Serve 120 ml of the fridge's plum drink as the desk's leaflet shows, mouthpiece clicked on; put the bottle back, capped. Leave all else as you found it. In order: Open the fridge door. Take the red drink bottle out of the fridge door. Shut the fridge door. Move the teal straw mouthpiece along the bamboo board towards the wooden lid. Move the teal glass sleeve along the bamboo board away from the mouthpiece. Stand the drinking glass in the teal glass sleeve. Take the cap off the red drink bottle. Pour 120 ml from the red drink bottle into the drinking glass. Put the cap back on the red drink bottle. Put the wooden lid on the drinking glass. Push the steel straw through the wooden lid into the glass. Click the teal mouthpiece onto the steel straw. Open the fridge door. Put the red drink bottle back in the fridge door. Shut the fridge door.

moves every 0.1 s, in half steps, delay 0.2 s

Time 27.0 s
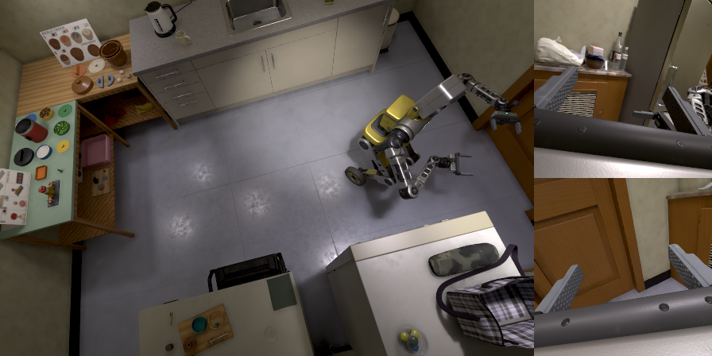C568 R755926414598500480480500402110e654913375 L788885445472479406404500529110e772915565

B518498414
B517499415
B517499416
B517499418
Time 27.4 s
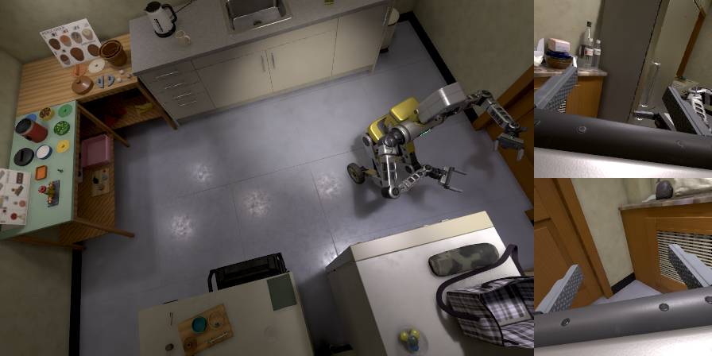C568 R734926384588500452452500412110e622913378 L774885405446479419417500555110e795915519

B517499419
B516499421
B516499424
B516499427
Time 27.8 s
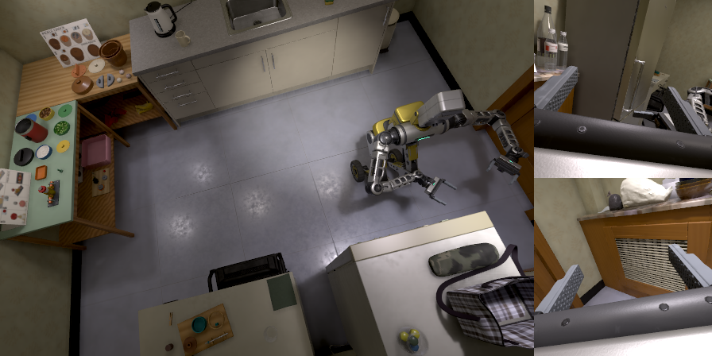C568 R710926365574500432432500426110e600913386 L754885375428479434433500574110e802915481

B515499430
B514499433
R501500502 B513499437
B512499441
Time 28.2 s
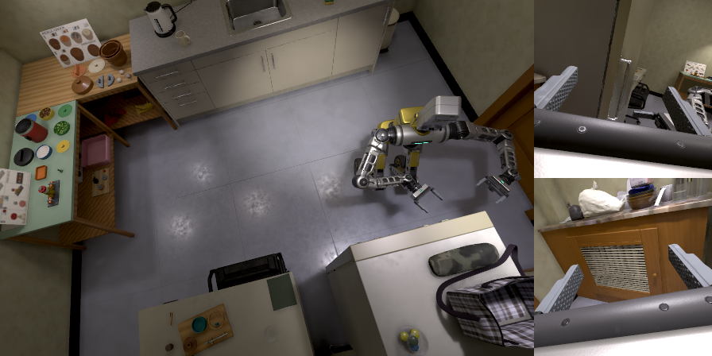C568 R686926354558500418418500442110e583913398 L731885354415479451450500587110e801915447

B511499444
L503500501 B511500448
R502500499 B510500453
L502500499 B509500458
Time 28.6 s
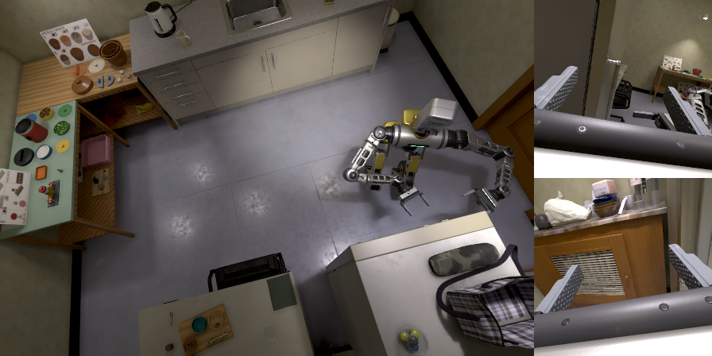C568 R668926349544500410410500456110e574913407 L713885343409479465464500593110e796915427

B508499463
B507500468
B505500473
L503500501 B504500478
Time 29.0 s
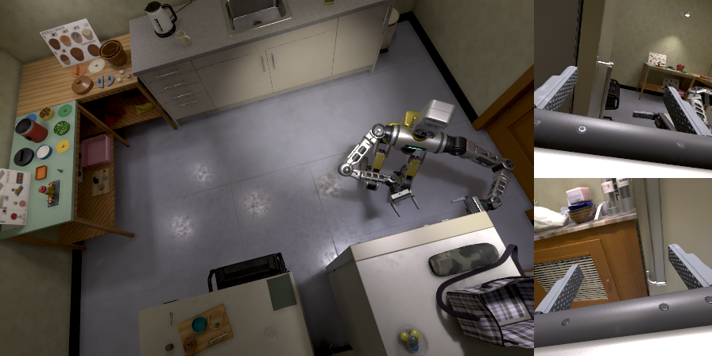C568 R653926347533500406406500467110e566913416 L696885335405479476475500597110e789915408

B504500483
R502500499 L502500499500498500500 B503500488
hold
L501500502
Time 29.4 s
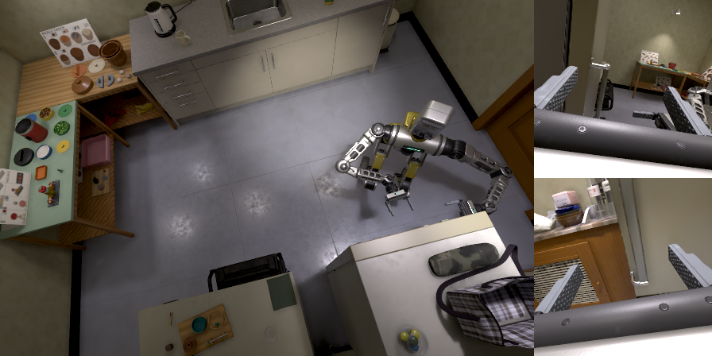C568 R645926347527500404404500473110e563913422 L688885332404479482481500598110e784915398

hold
hold
hold
R502500486503500501460 L500500500
R502500470505502502460
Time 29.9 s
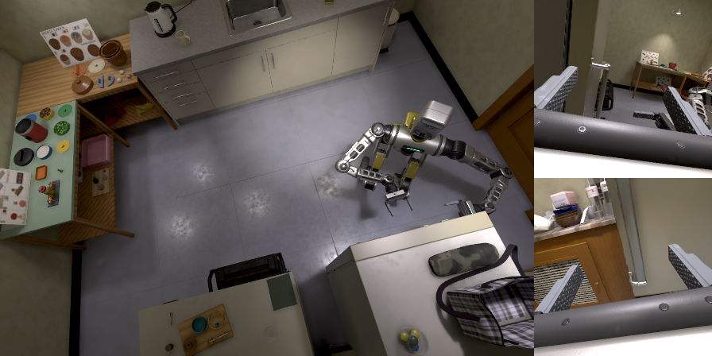C568 R645926347527500404404500473110e563913422 L688885332404479481481500598110e784915397

R504498446508504503460
R505498427513506502500
R507498418513506502500
R506498416513506502500
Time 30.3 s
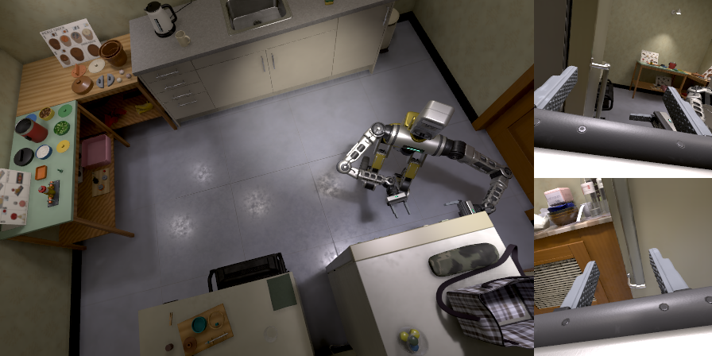C568 R645926338525505403403500475061e567910417 L688885332404479482481500598110e784915397

R507502422511504503500
R510504429507504501500
R511506438
R510508445
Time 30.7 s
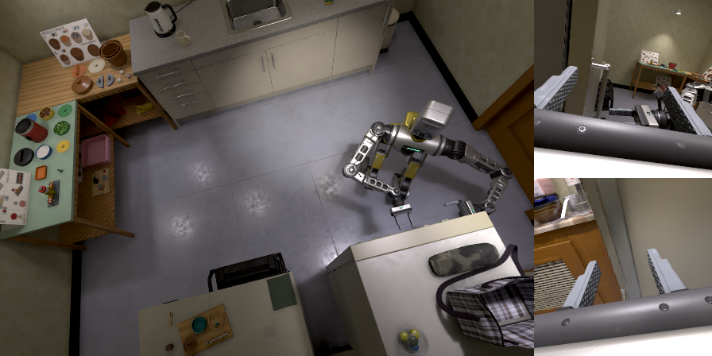C568 R647926321521513403402500479061e575906408 L688885332404479481481500598110e784915397

R507506461
R505504475
hold
R501502497
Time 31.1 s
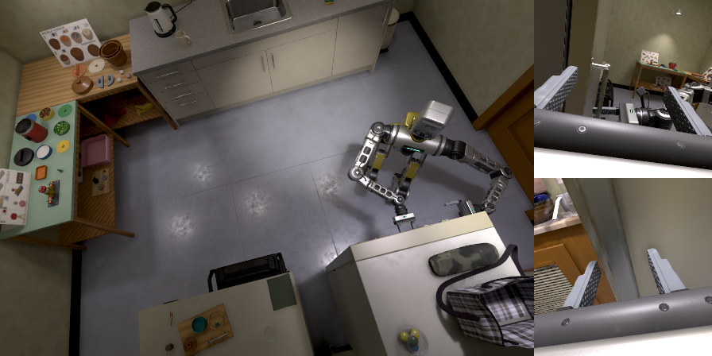C568 R649927310520514403402500480061e581907405 L688885332404479482481500598110e784915397

hold
R500500500501500502460
R500500500501500502460
R500500500500500500460
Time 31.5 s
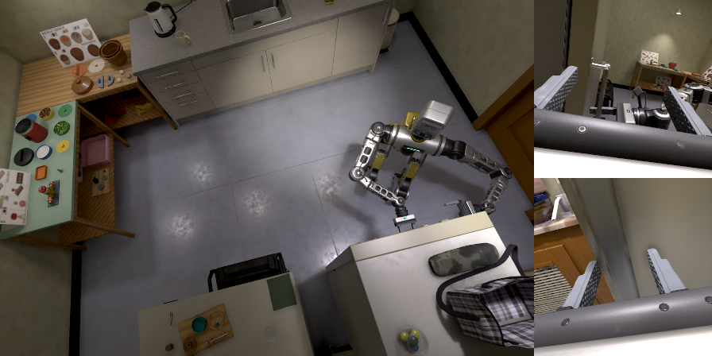C568 R649928309520514403402500480056e581907405 L688885332404479482481500598110e784915397

hold
hold
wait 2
R498502501500500500500
R497502506500498500500
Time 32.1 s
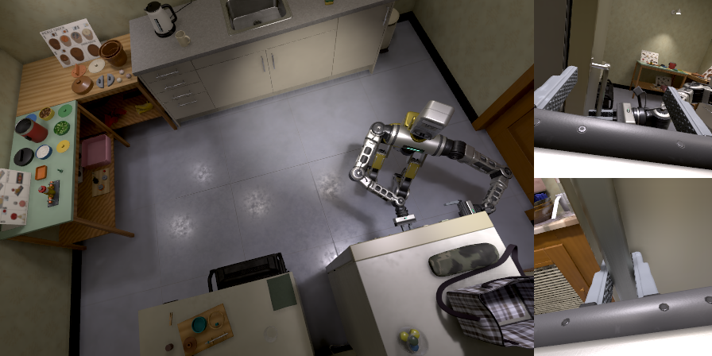C568 R649928309520514403402500480025e581906405 L688885332404479482481500598110e784915397

R495502516500496500500
R489502535500490500500
R480502558500486500500
R470502581500480500500
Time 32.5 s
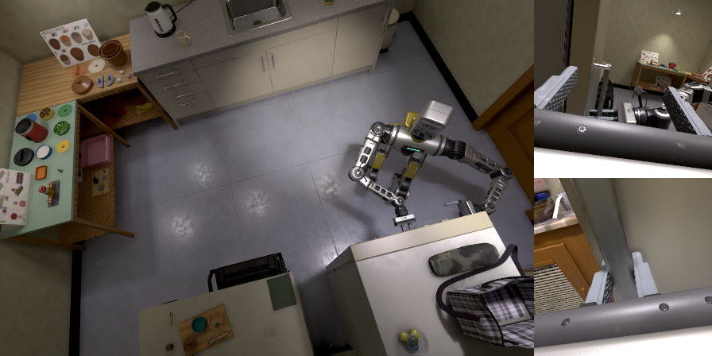C568 R649928310521514403402500478025e580906405 L688885332404479481481500598110e784915397

R463502589500478500500
R458502587500478500500
R453502588500478500500
R449502588500478500500
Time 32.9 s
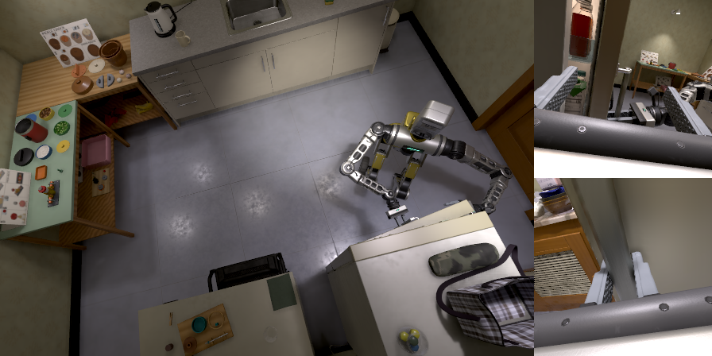C568 R644928325536514408407500463025e566906416 L688885332404479482481500598110e784915397

R446502587500478500500
R442502584500478500500
R439502581500478500500
R435502579500478500500
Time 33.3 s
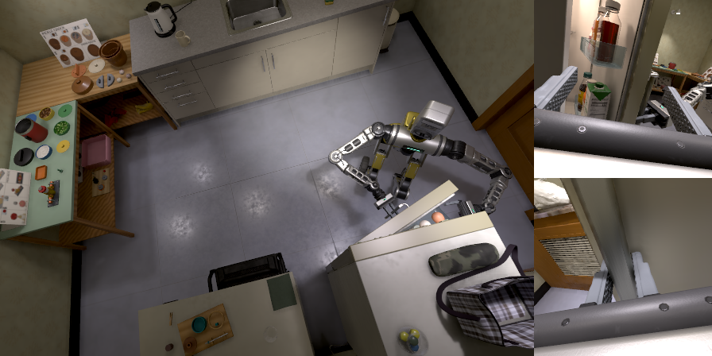C568 R631928347556514418418500443025e548906444 L688885332404479482481500598110e784915397

R431502576500478500500
R430504573500478500500
R426504570500478500500
R424504567501478502500
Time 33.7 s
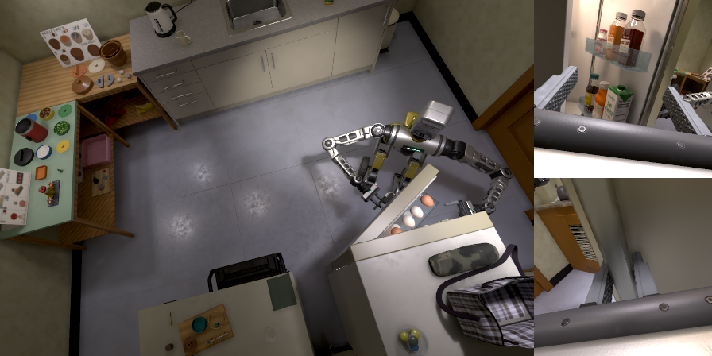C568 R615928363571513431430500428025e545912468 L688885332404479482481500598110e784915397

R421504564501478502500
R419504560501478502500
R417504557501476502500
R419504551501476502500
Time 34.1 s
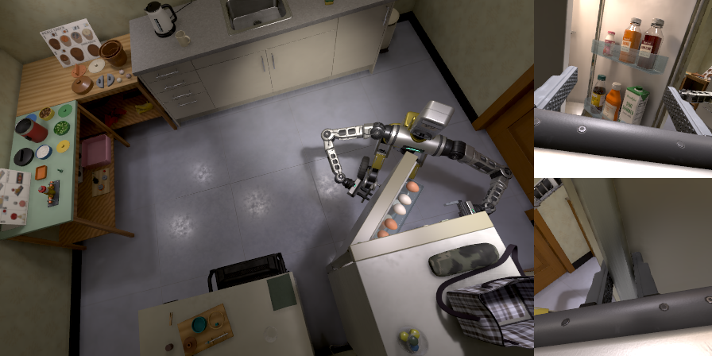C568 R600927374582513444444500417025e545909476 L688885332404479482481500598110e784915397

R424502544500476504500
R443502534501478506500
R463502524501482506500
R486502516
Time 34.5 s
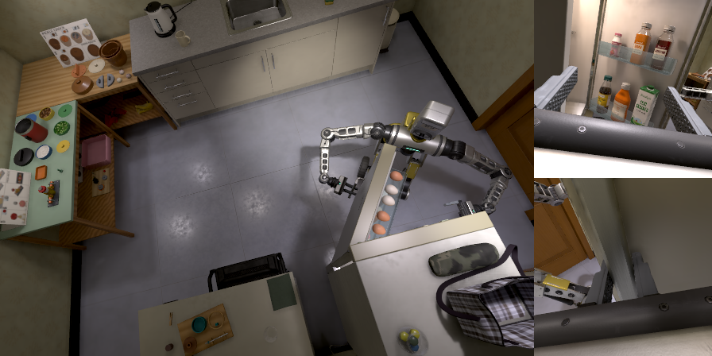C568 R579927384592513463462500407025e544909474 L688885332404479481481500598110e784915397

hold
hold
hold
hold
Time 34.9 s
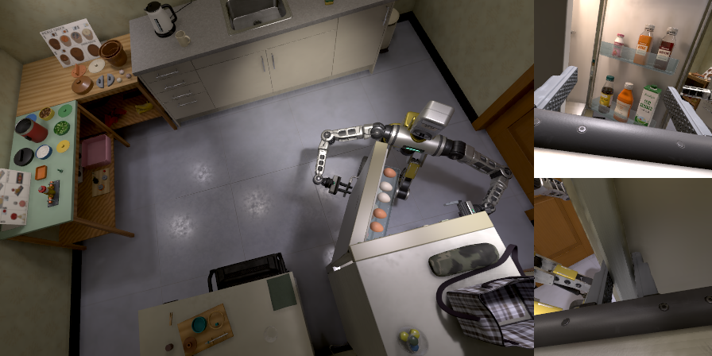C568 R575927386593514466466500406025e544910473 L688885332404479482481500598110e784915397

hold
hold
L487496505499502498484
L472490510499506498500
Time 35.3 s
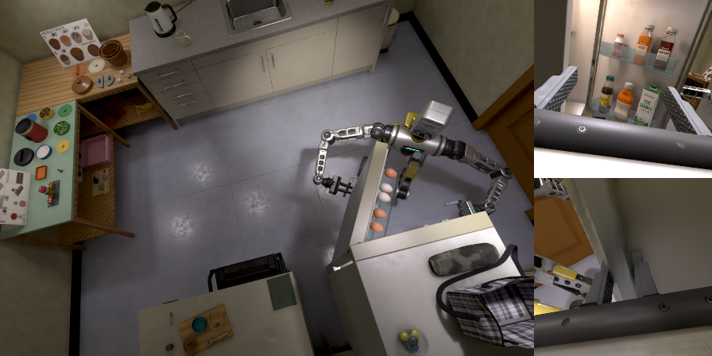C568 R575927386593514466466500406025e544909473 L688885332404479482481500598110e784915397

L447484516500512496500e478500462
L428478522499516494500e465504446
L415474524499516494500
L412474526501518493500
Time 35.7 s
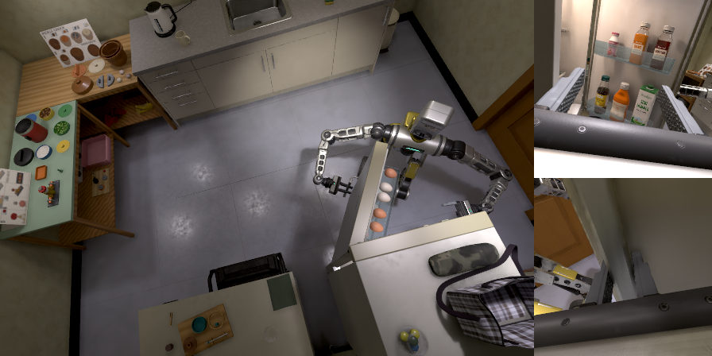C568 R575927386593514466466500406025e544909473 L681883334403481486486501599094e781914392

L410474526501520493500
L410474526498518492500
L410474526498518492500
L410474526501518493500
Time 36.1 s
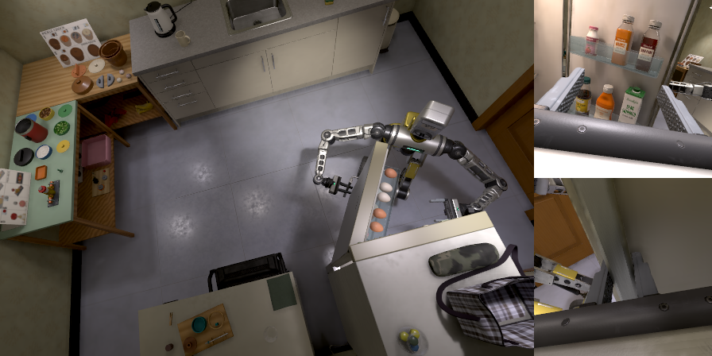C568 R575927385593514466466500406025e544909473 L660877339401487502501501600094e767913374

L410474526501518493500
L410472526498520492500
L410472526498520492500
L411474528501518493500
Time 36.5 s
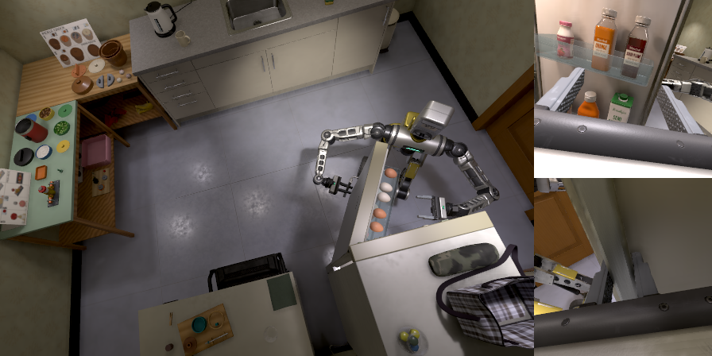C568 R575927386593514466466500406025e544909473 L643872344401492514514501599094e754910365

L416476526501516493500
L423476522499516494500
L441480517498512496500
L462488513499508498500
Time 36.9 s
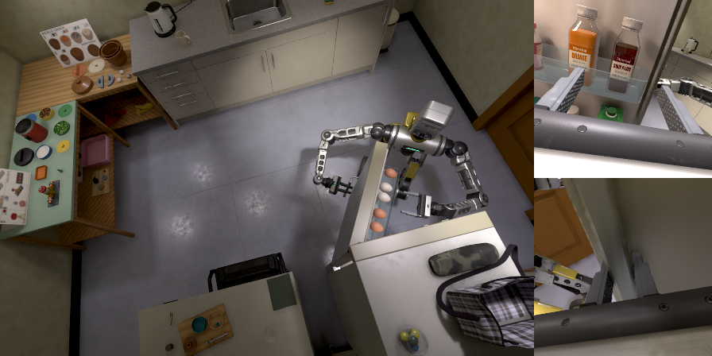C568 R575927386593514466466500406025e544909473 L621866349404498529529500596094e730902355

L483494507
hold
L501498502
hold
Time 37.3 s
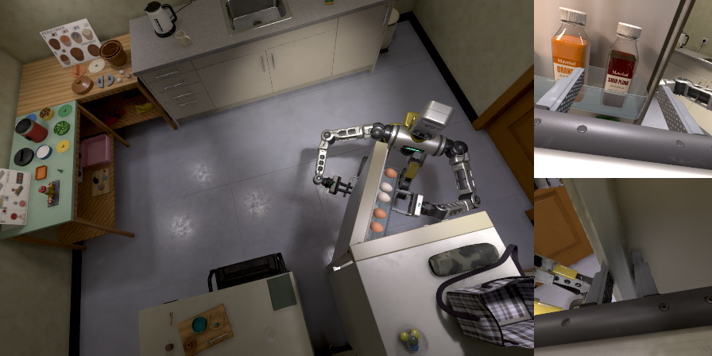C568 R575927386593514466466500406025e544909473 L614864351406500534534500594094e724900355

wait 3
L502498504
hold
L501498502
hold
hold
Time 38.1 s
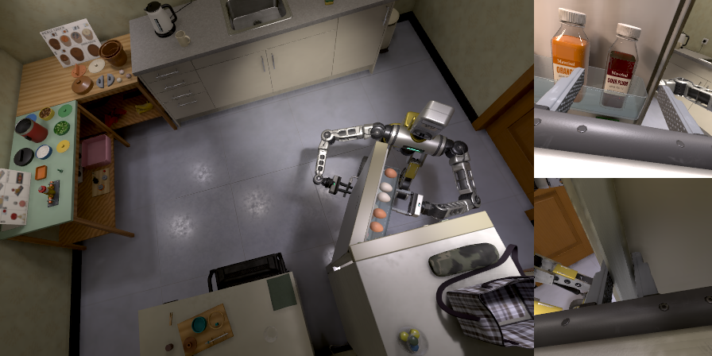C568 R575927386593514466466500406025e544909473 L614864351406500534534500594094e725900355

L486502507499500498492
L469506514
L446512521
L429516524500502500500
L422514527
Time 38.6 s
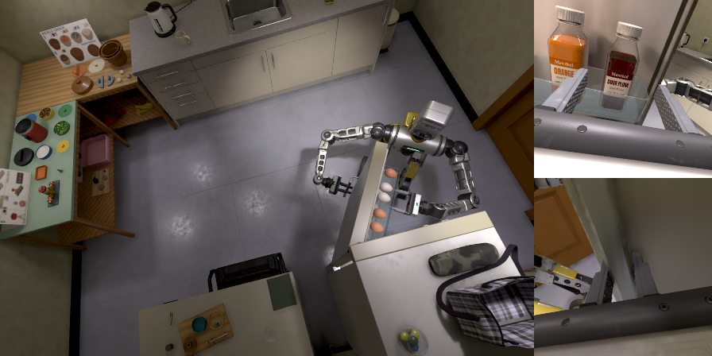C568 R575927386593514466466500406025e544909473 L611864353406500534534500594086e722900354

L425510530
L439502525
L454500520
L471500513
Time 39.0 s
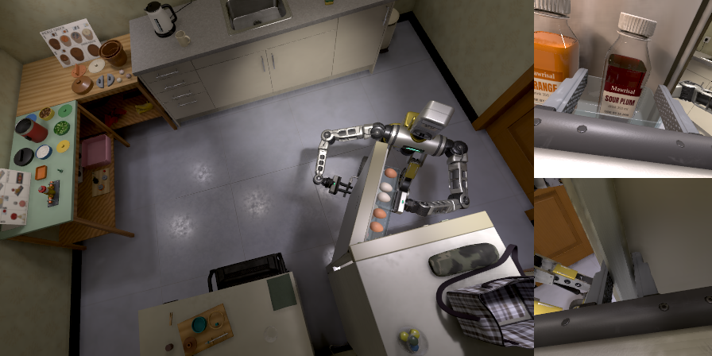C568 R575927386593514466466500406025e544909473 L595867358406500535535500594086e709899355

L484498508
L495498503
hold
L501500502500500500460
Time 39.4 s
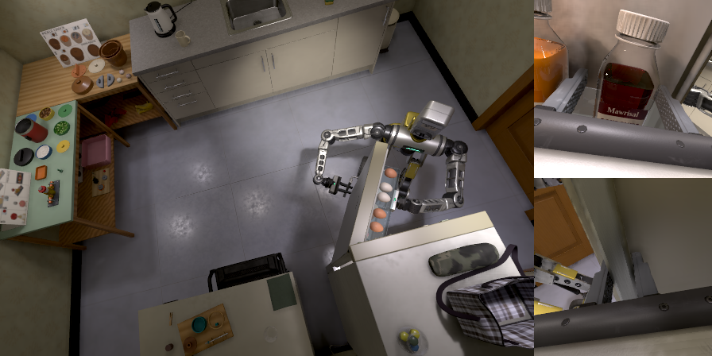C568 R575927386593514466466500406025e544909473 L587868361406500535535500594086e703898356

L501500502500500500460
L501498502500500500460
L501498502500500500490
L501498502500500500490
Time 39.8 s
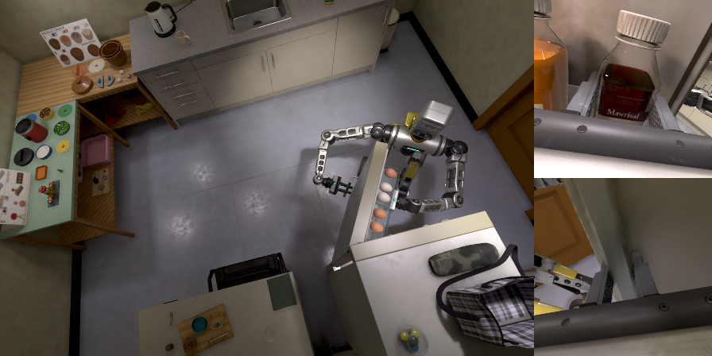C568 R575927386593514466466500406025e544909473 L587868361406500535535500594054e702898356

L501498502500500500490
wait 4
L501490502
L501480502
L501456502
L503438501
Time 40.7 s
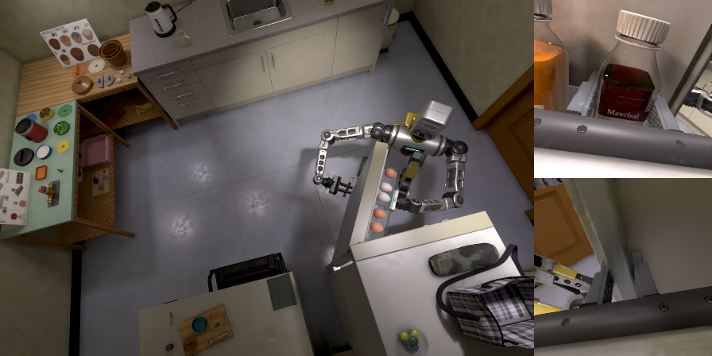C568 R575927386593514466466500406025e544909473 L587867361406500535535500594054e702898356

L511424499
L524424494e511448499
L548444484
L569468473500498500500
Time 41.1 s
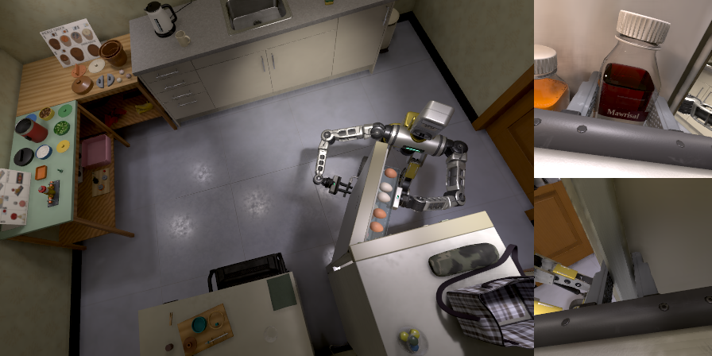C568 R575927386593514467466500406025e544909473 L590852360406501535535500594054e702887356

L585492469501496502500
L590510469499494503500
L588530470499488503500
L583544473500482504500
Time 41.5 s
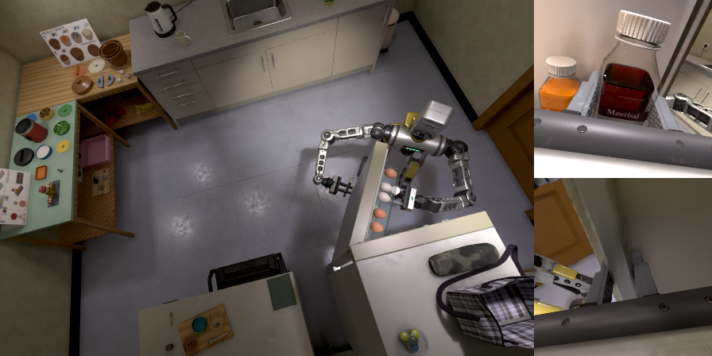C568 R575927386593514467466500406025e544909473 L604849354406500533533500594054e712887354

L579554475501478506500
L577558475501478506500
L577558474500478504500
L578558473500476504500
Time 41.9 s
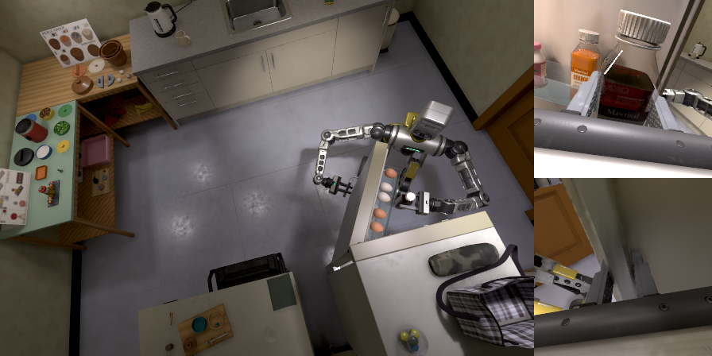C568 R575927386593514467466500406025e544909473 L622859348402496519519501598054e733896355

L579558475498476505500
L579558475499476507500
L579558475501478506500
L578558473500478504500
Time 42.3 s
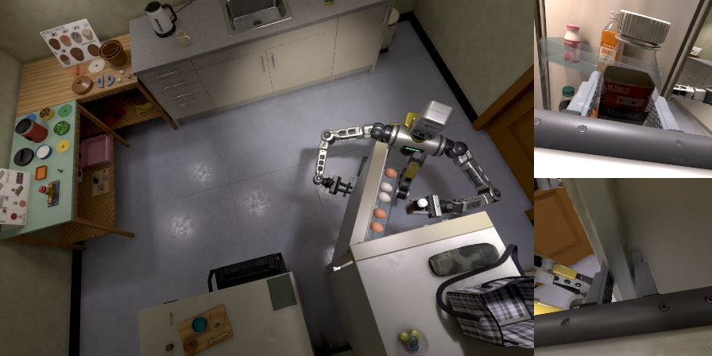C568 R575927386593514466466500406025e544909473 L639872342400492501501501600054e754904363

L578558473500476504500
L578560473500476504500
L581560474501476502500
L580560472502476499500
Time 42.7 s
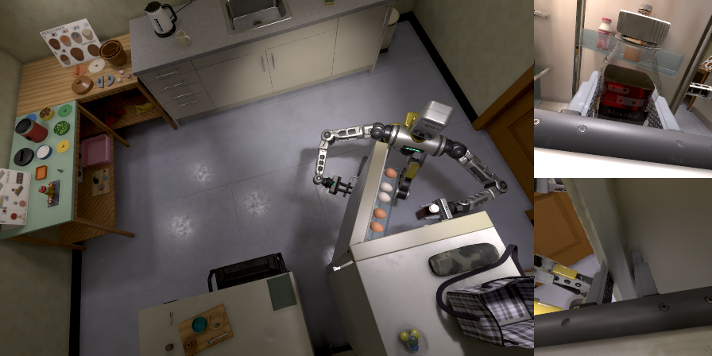C568 R575927386593514467466500406025e544909473 L659887335403488481481500598054e773913380

L577558474502478495500e543498561
L573556476503478492500e538488557
L571554476504478491500e532490553
L571554476504480491500e527498551
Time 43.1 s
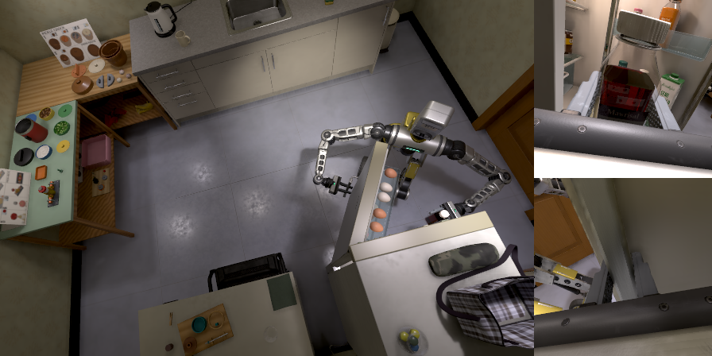C568 R575927386593514466466500406025e544909473 L676900330407492464464500593054e783913394

L560546478504482491500e519500542
L544532484503486494500
L527516491501492497500
L512506496
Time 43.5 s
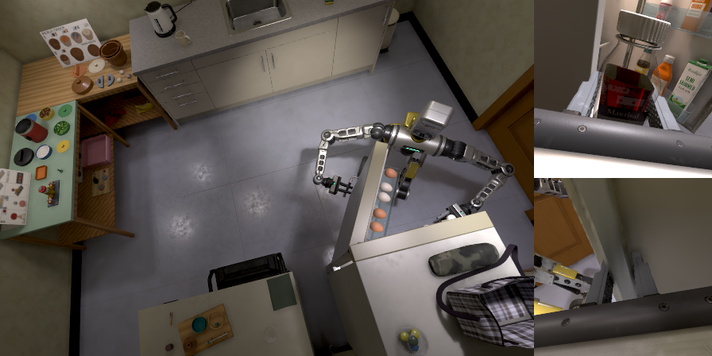C568 R575927386593514466466500406025e544910473 L687909326412499453453500588054e787913402

hold
hold
hold
R511500508500498504500
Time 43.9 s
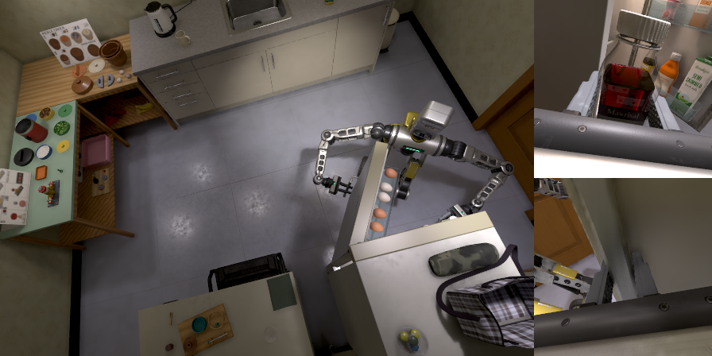C568 R575927386593514466466500406025e544909473 L689911325413500451451500587054e787914404

R522502504500502504500
R540502495500508504500
R559502487499514503500
R574502477499522503500
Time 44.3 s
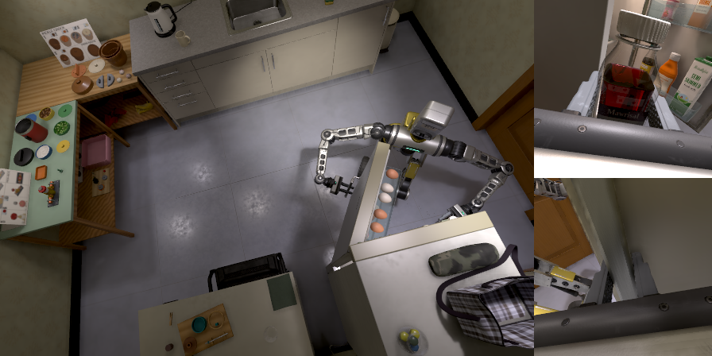C568 R578928385592515464463500407025e544909474 L689911325413500451451500587054e787914404

R581504469499526503500
R583504459499530503500
R581506451499536503500
R574506443498538501500
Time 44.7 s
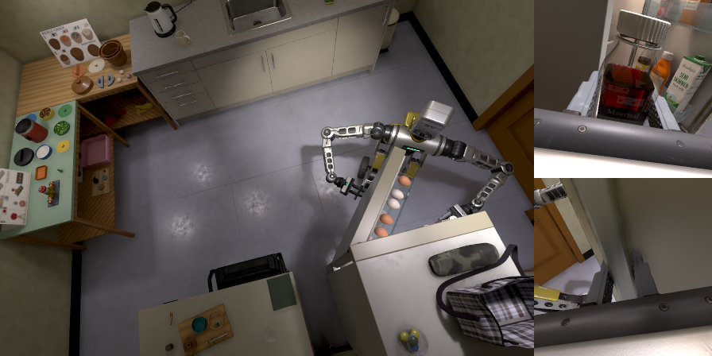C568 R596928376583515447446500416025e545909477 L689911325413500451451500587054e787914404

R570506439498538501500
R564506433498536501500
R560506428496534500500
R555506424496532500500
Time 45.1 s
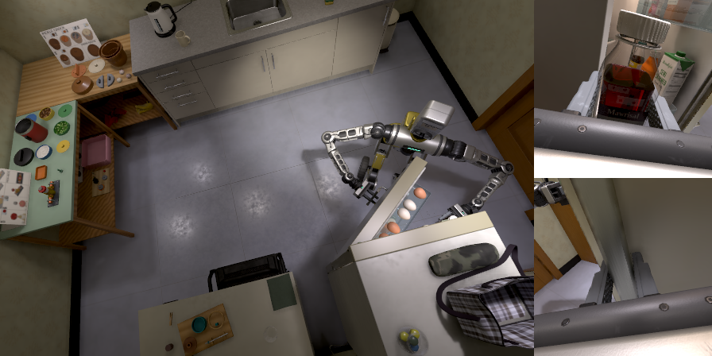C568 R614928364569516430429500430025e545911467 L689911326413500451451500587054e787914404

R551506420496532500500 L499500498
R547508412498534501500
R541508409499532503500
R533508408499530503500
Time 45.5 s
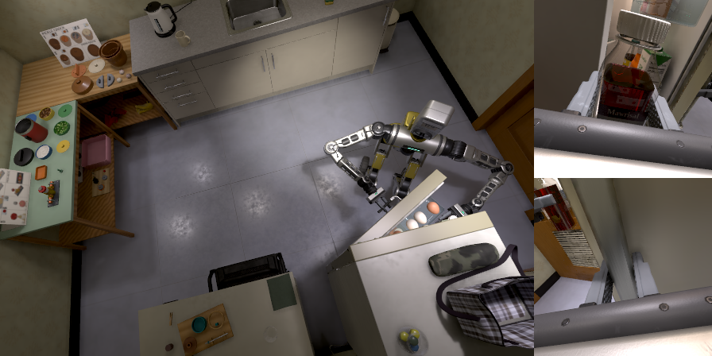C568 R629928349554515417416500445025e548898440 L690911326413500451451500587054e787914404

R526508403499530503500
R520510399499530503500
R514510398499532503500
R506510402500530504500
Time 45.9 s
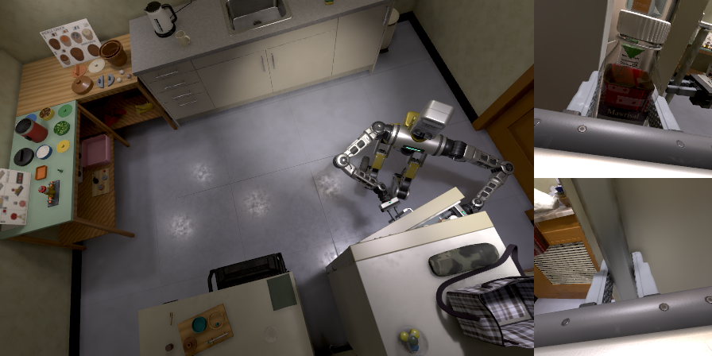C568 R639928333540514409409500460025e558895423 L690911326413500451451500587054e787914404

R497510411500526504500
R487510428500522504500
R482510444499516503500
R479508455499512503500
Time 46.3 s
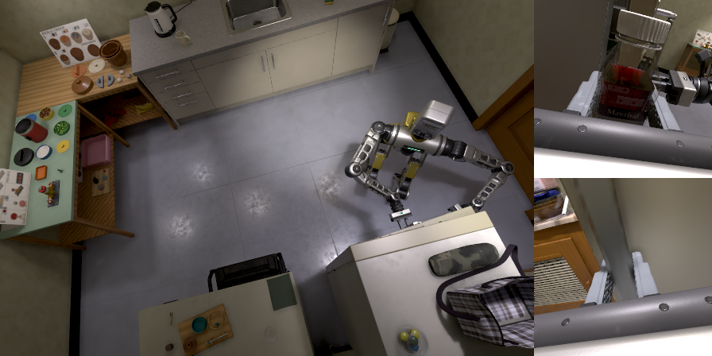C568 R648928314524514404403500476025e578896405 L690911326413500451451500587054e787914404

R479508464498508501500
R476508476496502502500
R482506473496500502500
R482506473
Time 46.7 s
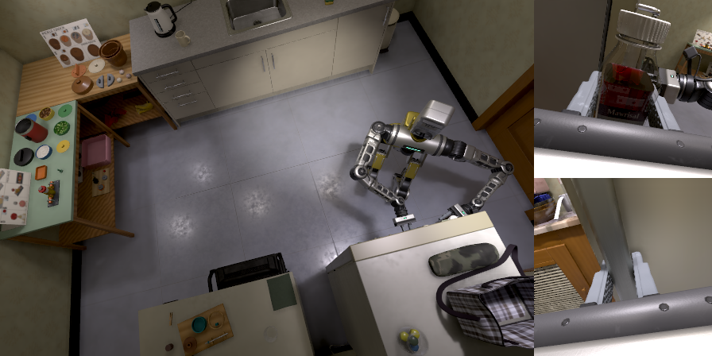C568 R649927310522513403402500478025e582897403 L690911326413500451451500587054e787914404

hold
R482506473 L500502496
R483506473496502502500
hold
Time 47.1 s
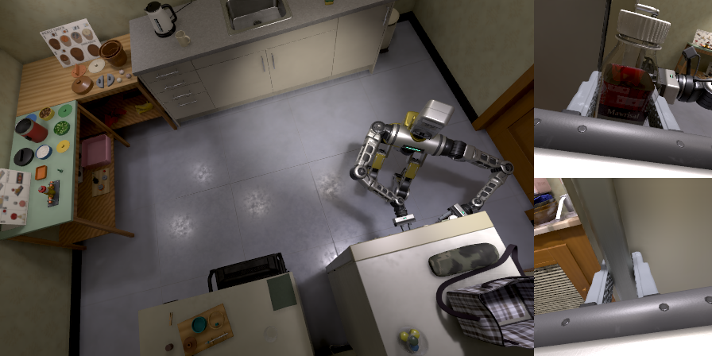C568 R650927310523513403403500477025e582898403 L689911326413500452452500587054e787914404

R481506472
hold
hold
R498504496500500500500 L498502496
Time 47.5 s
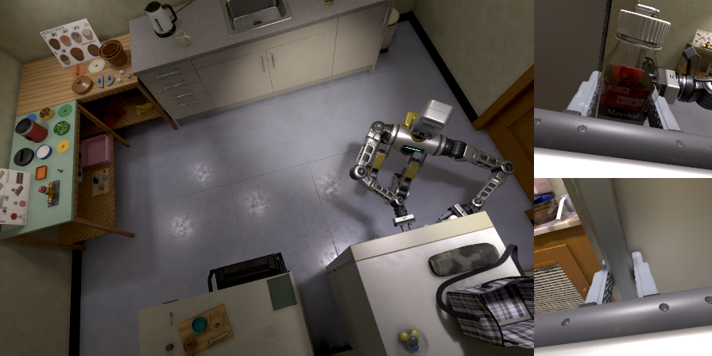C568 R650927310523512403403500477025e582898403 L690910326413500451451500587054e787914404

hold
R500504496
hold
R499502498
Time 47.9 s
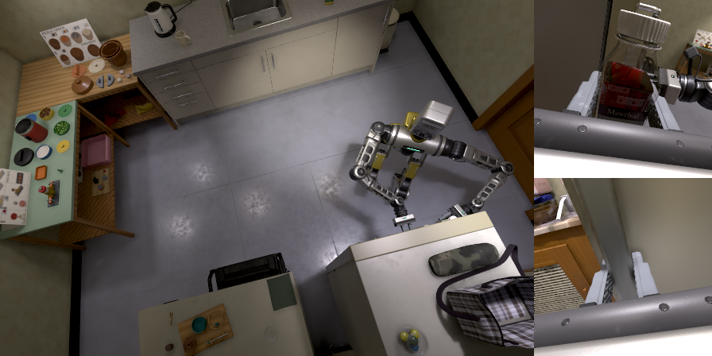C568 R650927310523512403403500477025e582898403 L689911325413500451451500587054e787914404

hold
hold
hold
hold
